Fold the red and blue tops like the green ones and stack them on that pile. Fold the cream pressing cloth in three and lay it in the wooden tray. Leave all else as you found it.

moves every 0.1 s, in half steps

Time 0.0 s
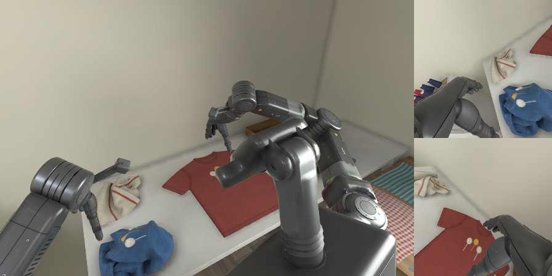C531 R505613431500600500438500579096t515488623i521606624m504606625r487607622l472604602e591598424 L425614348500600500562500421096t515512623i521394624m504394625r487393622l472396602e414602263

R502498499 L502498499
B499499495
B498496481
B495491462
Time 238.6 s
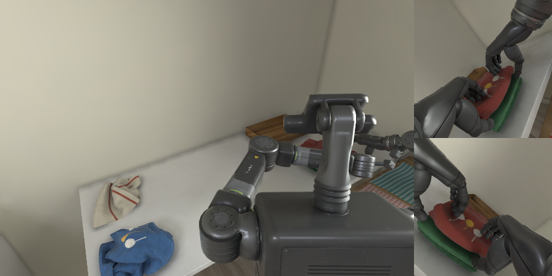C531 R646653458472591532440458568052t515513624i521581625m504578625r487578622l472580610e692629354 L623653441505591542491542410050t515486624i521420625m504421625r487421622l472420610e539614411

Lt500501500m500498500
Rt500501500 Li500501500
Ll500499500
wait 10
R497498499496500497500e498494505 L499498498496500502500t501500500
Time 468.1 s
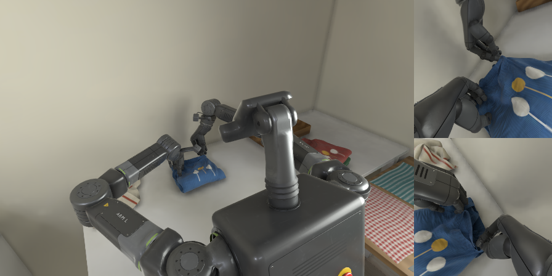C531 R487657475522588458419540542000t511549622i521547624m503561625r487549621l473551609e561617443 L463663453500600501502501400026t515474624i521433625m504433625r487432621l472430610e421613361

Lt500494499i500503499m500502499r500506500l500505500
Lt501488498i500506499m500504499
Lt501488498i500506499
Lt500494499i500503500r500502500l500502500
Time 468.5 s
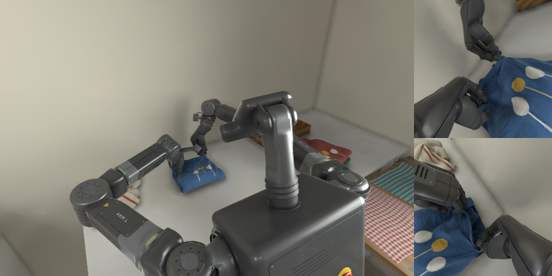C531 R487657475522588458419540542000t511549622i521547624m503561625r487549621l473551609e561617443 L463663453500600501502501400011t516463622i521438624m504436625r487438621l472435610e421613361

Lt500498500i500502500m500502500r500503500l500503500
Lt501489496i500507498m500506499r500503500l500504500
L499500498t502477489i500514495m500509497
Lt503475488i499515495m500509497r500502500l500502500
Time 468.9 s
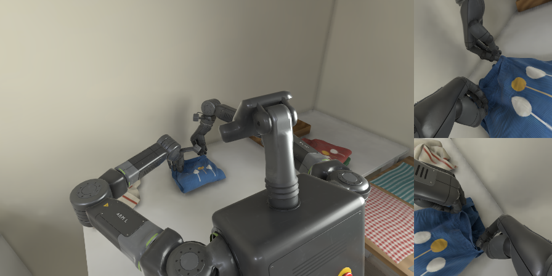C531 R487657475522588458419540542000t511549622i521547624m503561625r487549621l473551609e561617443 L463663453500600501502501400000t517454619i521444623m504441624r487441621l472439610e421613361

Li499512496m500507498r500503500l500502500
Ll500502500
Lt503484492i500514494m500507498r500503500l501503500
L502500499i500515494r500503500l501504500
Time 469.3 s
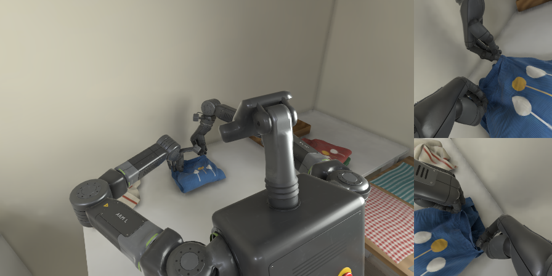C531 R487657475522588458419540542000t511549622i521547624m503561625r487549621l473551609e561617443 L463663453500600501502501400000t516450618i521444624m504445623r487444621l472442610e421613361

Lt503483492i499516494m501507498r500503500
Lt503483491m501507497r500503500l500503500
Li498517493m501507497
Lt503482490i499518492m501508496r500502500l500502500
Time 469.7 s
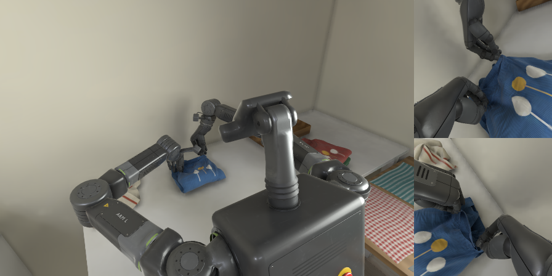C531 R487657475522588458419540542000t511549622i521547624m503561625r487549621l473551609e561617443 L463663453500600501502501400000t517449618i522444625m504446624r487447622l472446610e421613361

L503500496r500502500
Lm500508497
L501500497
Ll500501500
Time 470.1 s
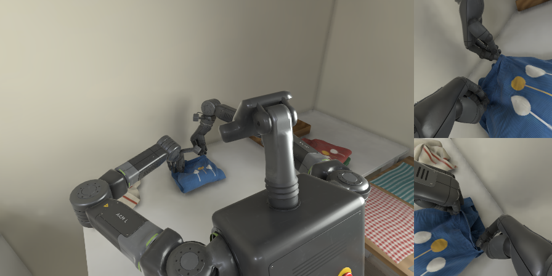C531 R487657475522588458419540542000t511549622i521547624m503561625r487549621l473551609e561617443 L463664453500600501502501400000t517448618i524444625m504449623r487449622l473447610e421614361

Lt502482490i496518493m501506497r500501500
L502500499
Ll500501500
Lt503482490i494517492m500506497r500501500l500502500
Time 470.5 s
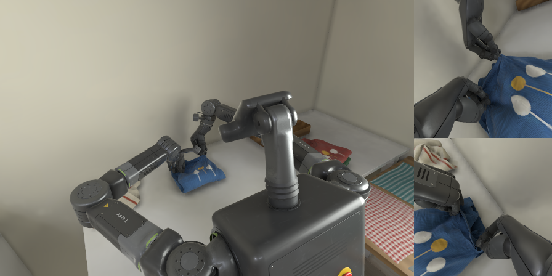C531 R487657475522588458419540542000t511549622i521547624m503561625r487549621l473551609e561617443 L463664453500600501502501400000t517447618i525447625m504449623r487450622l472448610e421614361

Lm500507497
Lr500502500
L502500499t503486491i495512494
Lt503489493i496509496m501504498l500501500
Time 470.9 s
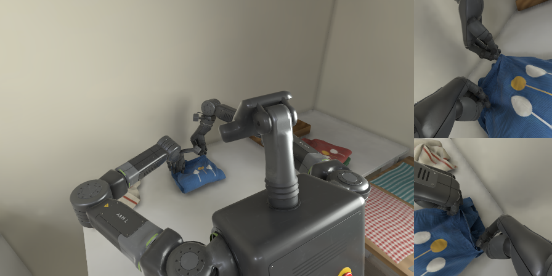C531 R487657475522588458419540542000t511549622i521547624m503561625r487549621l473551609e561617443 L463664453500600501502501400000t515440615i524454622m504453622r487452622l472449610e421614361

hold
L501498497
hold
L501500497
hold
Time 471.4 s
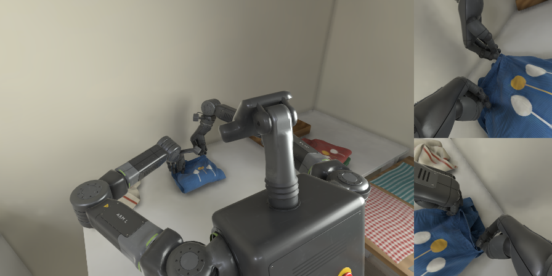C531 R487657475522588458419540542000t511549622i521547624m503561625r487549621l473551609e561617443 L463664453500600501502501400000t516439615i525455622m505453622r487452622l472450610e421614361

hold
hold
L502500499
hold
hold
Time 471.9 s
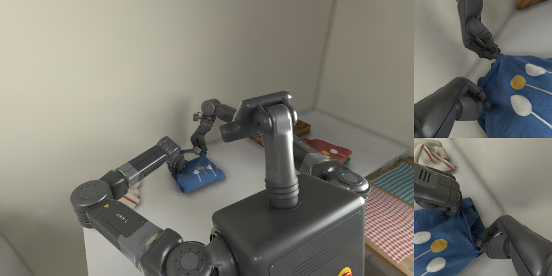C531 R487657475522588458419540542000t511549622i521547624m503561625r487549621l473551609e561617443 L463665453500600501502501400000t516439615i525455622m505453622r487452622l472450610e421614361

hold
hold
L501500497
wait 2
L502498499
hold
L502500499
Lm500504498
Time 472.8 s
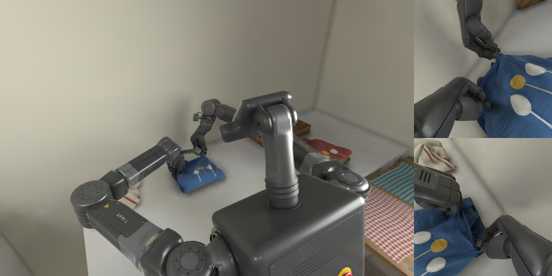C531 R487657475522588458419540542000t511549622i521547624m503561625r487549621l473551609e561617443 L463665453500600501502501400000t516439615i525455622m505453622r487452622l472450610e421615361

hold
hold
hold
L502500499
hold
hold
hold
L501500497
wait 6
